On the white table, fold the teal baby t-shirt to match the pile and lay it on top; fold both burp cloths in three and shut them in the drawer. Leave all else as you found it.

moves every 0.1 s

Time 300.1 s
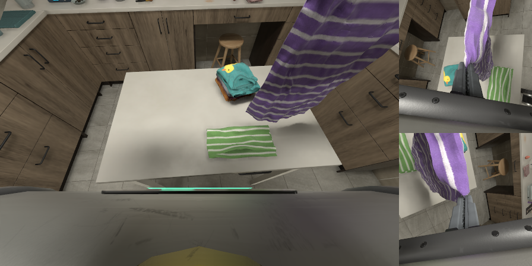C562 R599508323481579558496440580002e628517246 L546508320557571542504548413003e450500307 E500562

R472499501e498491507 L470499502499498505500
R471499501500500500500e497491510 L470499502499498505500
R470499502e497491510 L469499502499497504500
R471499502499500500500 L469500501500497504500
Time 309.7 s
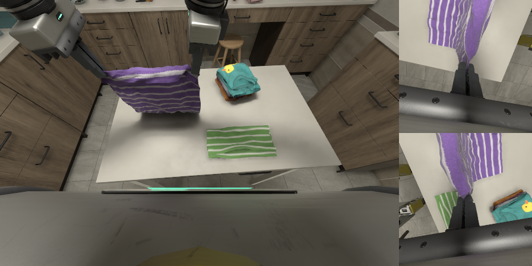C562 R497557323486599506495493600002e575502305 L440557320513599507505507400003e378522273 E500562

R501515474491500499500 L501515475491500500500
R501515474491499498500 L501515475490500500500
R501514474490499498500 L502515474490501500500e498501495
R501514475490500499500 L501514475491501501500
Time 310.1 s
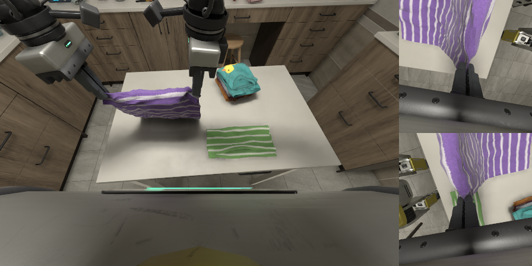C562 R498564312488599492495507600002e575505306 L441564309513599493505492400003e377524270 E500562

R501514475491500499500 L501514475491500501500
R502514475491500499500 L501514475491500500500
R502514475491500499500 L501513475491500500500
R501513476491500499500 L502513475490500500500
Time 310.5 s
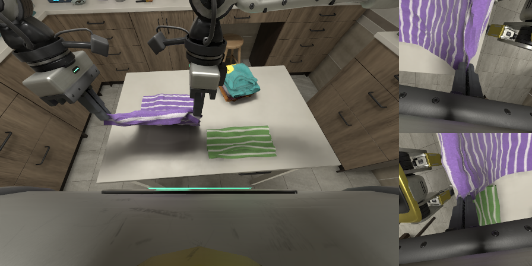C562 R498570300490597479495521598002e576510307 L441570298512597480505479402003e376526268 E500562

R501513476491500499500 L502512476490500500500
R501512476491500498500 L501512476491500501500
R501512476491499498500 L501512476491500501500
R501512476491499499500 L501512476491500500500
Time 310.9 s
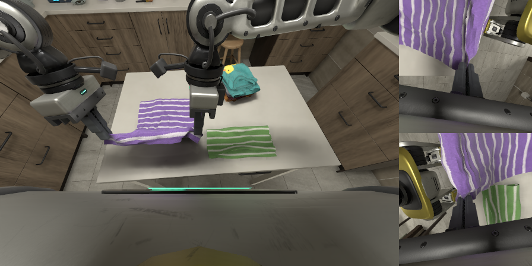C562 R498576290492593465495534594002e574515308 L442576287511593466505465406003e375528266 E500562

R502512476491500499500 L501512477491500500500
R502510478491500499500 L501510478491500500500
R500505487 L501506487494501500500
R500502496498500500500 L500502496
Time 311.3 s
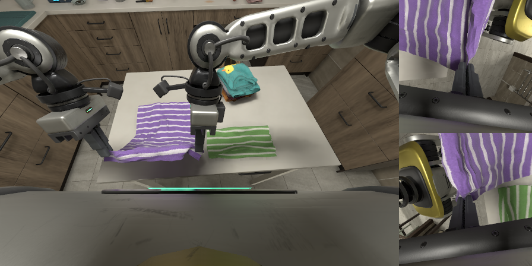C562 R499580281493589455495545589002e574520309 L442580278511589455504455411003e375530265 E500562

hold
hold
hold
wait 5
R500508502 L500508501
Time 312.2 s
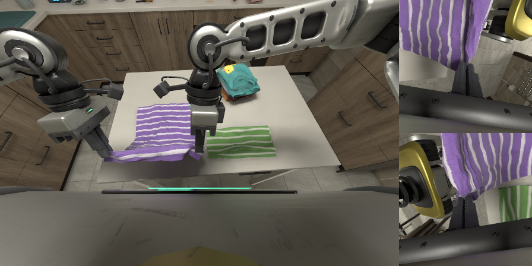C562 R499580281493589454496545589002e574521309 L442580278511589455504455411003e375530265 E500562

R500516504e498504501 L500516501
R500518505499500500500e497507500 L499518502499500500500
R499518506 L499518504e501505503
R499517507499500500500 L499517504499500500500
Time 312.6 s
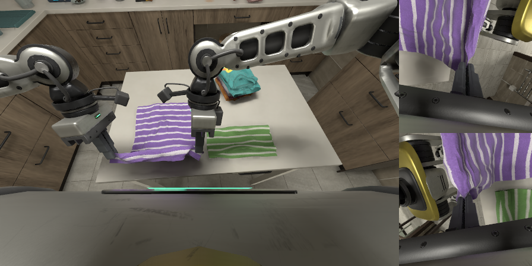C562 R499586283493588454496546589002e573523309 L442586279511588454504454411003e375531266 E500562

R500516508 L499516505
R500517507498500500500 L498517505498500500500
R499515508498500500500 L499515507498500500500
R499515510498500499500 L499515509498499500500
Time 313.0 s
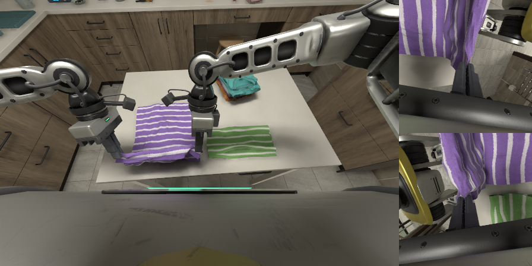C562 R499594286493587452496548587002e572528309 L441594282511587452504452413003e376533268 E500562

R500514511498500499500 L498514510498500500500
R499514511498500500500 L498514511498500500500
R499515512498500500500 L499515512498500500500
R499516513498500500500 L499516512497500500500
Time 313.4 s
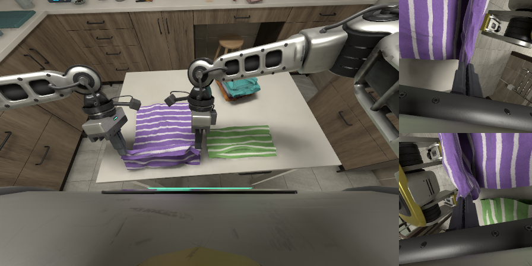C562 R498600291494586449496551586002e570533309 L441600286511586450504449414003e379536272 E500562

R499516514497500500500 L498516513497500500500
R499517514497500500500 L498516514497500500500
R499517514497500500500 L498517514497500500500
R499516514497500500500 L498516514497500500500
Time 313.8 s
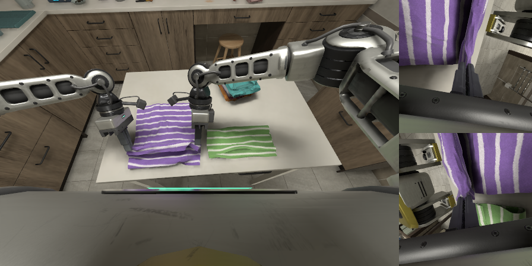C562 R498607297494583445496555584002e567538309 L440607292511583446504445417003e382540277 E500562

R499515513497500500500 L499515513498500500500
R499513513498500499500 L499513512498500500500
R500512511499500499500 L499512511498501501500
R500511510499500499500 L499511510
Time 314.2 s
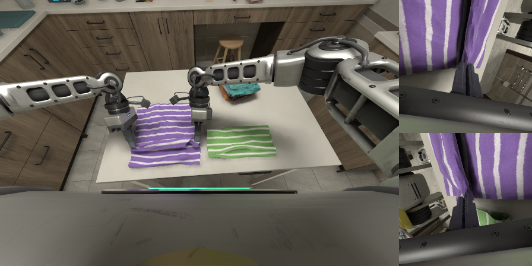C562 R497613303494581442496558581002e562543309 L439614298511581442504442419003e387544282 E500562

R500511509 L499511509499500501500
R499510509499499500500 L499510509499500501500
R499508508498499500500 L499508507499501500500e507501508
R500504504 L499505504
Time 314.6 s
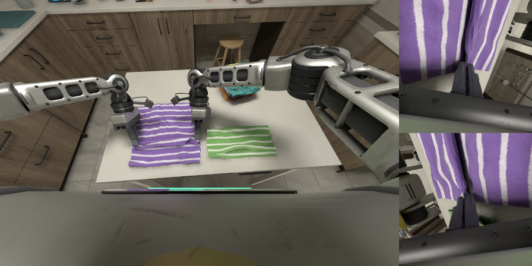C562 R497619307495580440496560580002e558546308 L439619302510580441504440420003e390545285 E500562

R500501501
hold
hold
R500499498500500499510 L500498498499500500510
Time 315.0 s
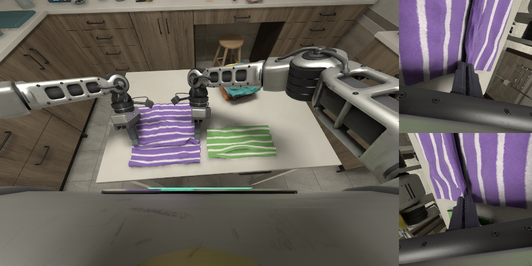C562 R497619308495580440496560580002e558546308 L439619302510580441504440420003e390545285 E500562

R500497496500500499513 L500497497499500500512
R500496496 L500497497
R500497498500500500507 L500497497500500500507
R500498498 L500498498
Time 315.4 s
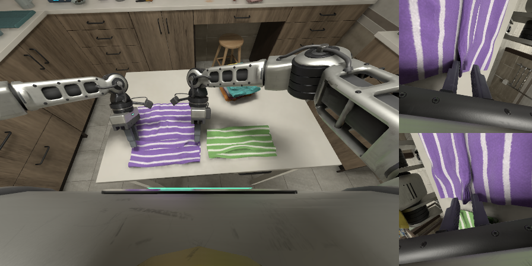C562 R497617306496580440496560580022e558546308 L439618301510580440504440420022e389545285 E500562

L500499498
hold
L500500500
R500498502 L500498502
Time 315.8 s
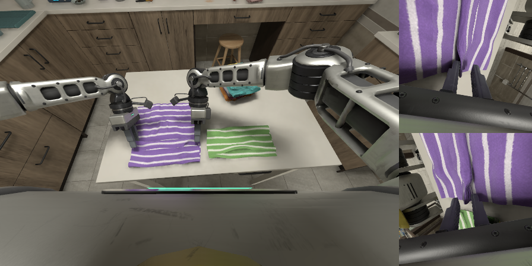C562 R497617306496580440496560580022e558545308 L439617301510580440504440420022e389545284 E500562

R501496503 L500496504
R501493505 L499493506
R501492507 L499491507
R500490509 L499490508
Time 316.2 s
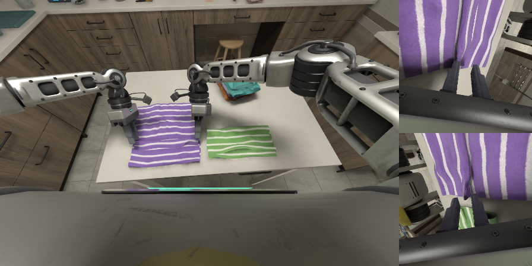C562 R498614308496580440496560580022e558544309 L439614303510580440504440420022e389544285 E500562

R500490508 L499490508
R500491506 L499491507
R500492504501500500500 L499492504501500501500
R500494503505500500500 L500494502505500501500
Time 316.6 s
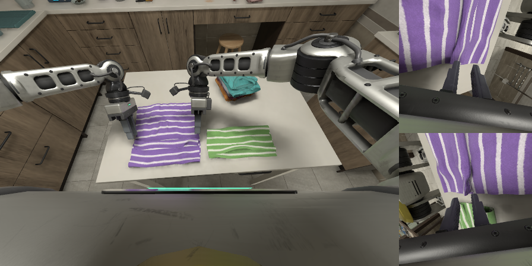C562 R498610311496581441496559581022e558542309 L438610306509581441504441419022e390542286 E500562

R500496502510500500497 L500496502510500502497
R500497500512499499500 L501497501512500502500
R499497499511499499500 L502497500512501502500
R498497498511500499500 L502498498511501502500
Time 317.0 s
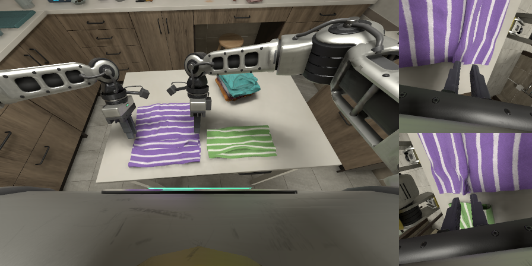C562 R497609311498590456496544590019e562537310 L439609306506590457505456410019e386539282 E500562

R498498497512500499500 L503498497511500502500
R498498495512499500500 L504497496511500502500
R497497494512499500496e502485501 L504497495511501502497
R497498492511500499500e499485501 L505498494512501502500
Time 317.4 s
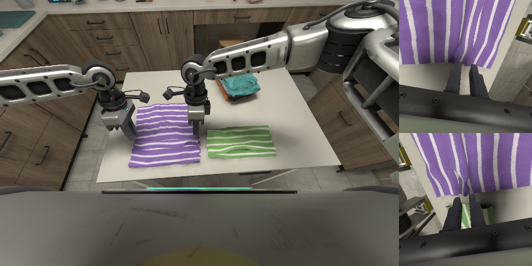C562 R496608309499596471495529596015e563531311 L440608304504596471505471405016e383537278 E500562

R496499491511500499500e497487501 L505499492512500502500
R496499490512499499500e494486502 L505500491511501502500
R496499490511499499500 L505500491510501502500
R498499493 L503499494506500501500
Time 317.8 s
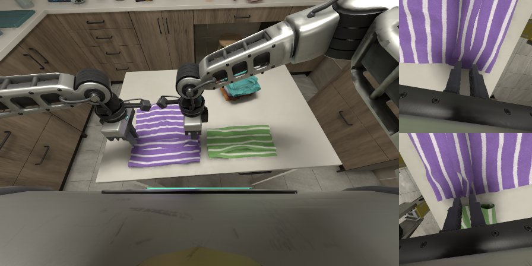C562 R494607304500599489495511599015e561524311 L443607300500599489505489401016e380536275 E500562

R499499498502500500500
L500501500500500500500
hold
R500502499 L500501499
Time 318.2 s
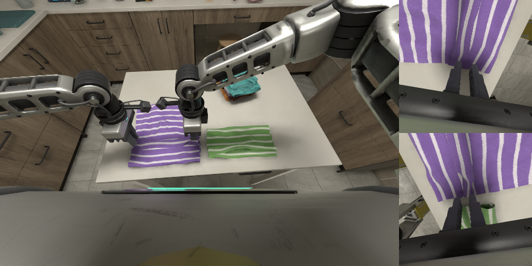C562 R494607304500600490495510599015e561524311 L443607300500599490505490401016e380536274 E500562

R499508493501500500500 L501507494502500500500
R498514486503500500500 L501513488504500500500
R497515484505500500500 L501515486504500500500
R497514485505500501500 L501515488504500500500
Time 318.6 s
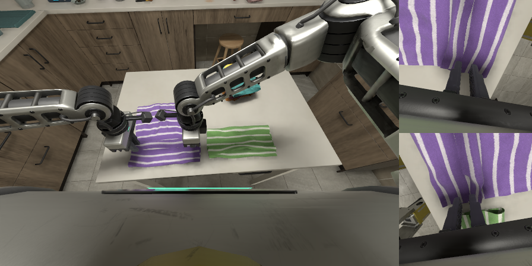C562 R494612300500600494495506600015e558526311 L443612296500600494505494400016e379538272 E500562

R498513488504500500500 L501514490505500500500
R498512491504500500500 L501512492505500500500
R498511493504500500500 L500511495504500500500
R499510496504500500500 L501509497504500501500
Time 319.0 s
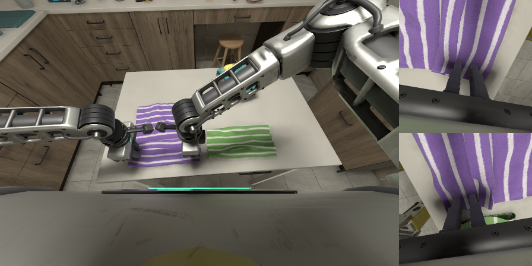C562 R493618295500600501496499600015e554528311 L443618292500600502505502400016e378541269 E500562

R500508498 L501508499
R500507500 L501507500
R500507500 L500506500
R500506500 L500506500e502499504
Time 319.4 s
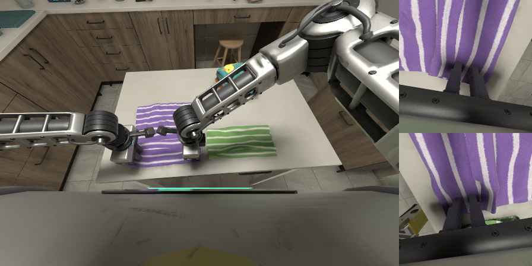C562 R493621295499600503495497600015e553530311 L443621292500600503505503400016e379542269 E500562

R500505500 L500504500500500500500
L500502501
R500502500501500499500 L500501500
R500502500501500499507 L500501501500500500506
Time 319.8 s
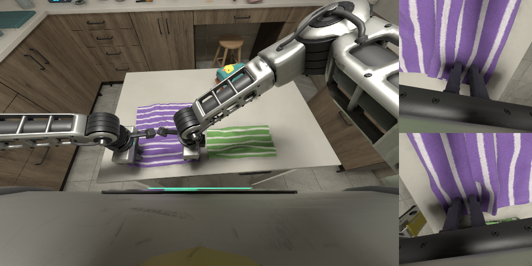C562 R492622295499600503496497600015e553532311 L443623292500600503505503400016e379542270 E500562

R500501502500499499500 L500501502
R500501503499499499512 L500501503499500500510
R500501505 L500501505
R500501505500500498510 L500501506499499500510
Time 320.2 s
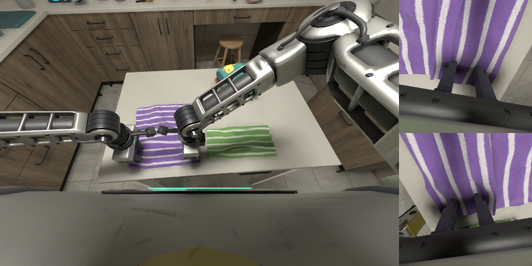C562 R492622296498600502495498600042e554532311 L443622294500600503505503400041e379542271 E500562

R500501506500500498500 L499501507
R500501506500499499510 L499501507500500500510
R501501507500499499500 L500501508
R500501507500500499511 L500501507500500500511
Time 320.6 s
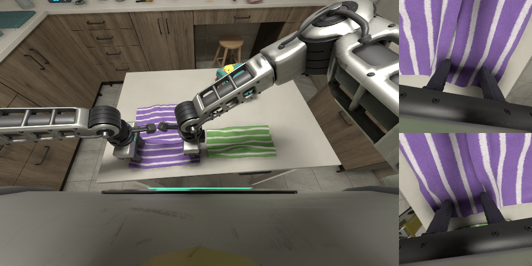C562 R492622299499600501495499600063e554531311 L443622296500600502505502400062e380542272 E500562

R500501507 L499501508
R500501507500500499511 L499501507500500500511
R500501507 L500501507
R500501507500500499511 L500501507500500500511
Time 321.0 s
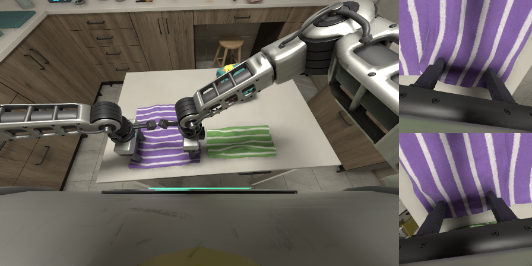C562 R492622302499600501495499600085e555532311 L443622299500600501505501400085e380542273 E500562

R500501507 L500501508
R500501507501500499509 L499501507500500500509
R500501507 L499501507
R500501506500500499506 L499501507501499500506
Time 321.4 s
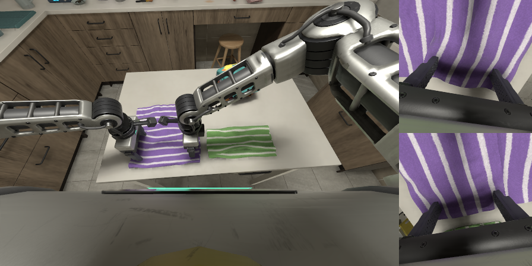C562 R492622304499600501496499600094e555532311 L443623301500600500505500400094e381542274 E500562

R500501505 L500501506
R500501504 L500501504
L500501503
hold
R500500501 L500500502
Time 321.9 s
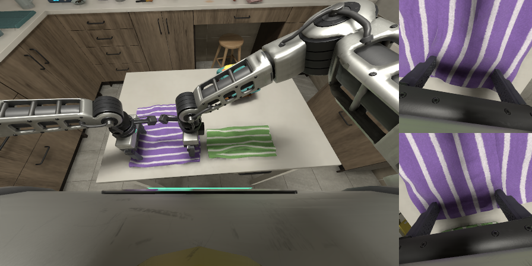C562 R492622305499600500496500600100e555532311 L443622302500600501505501400100e381542274 E500562

R500498502 L500498502
R500494502 L500494502
R500490501 L500490501
R500487501 L500487501
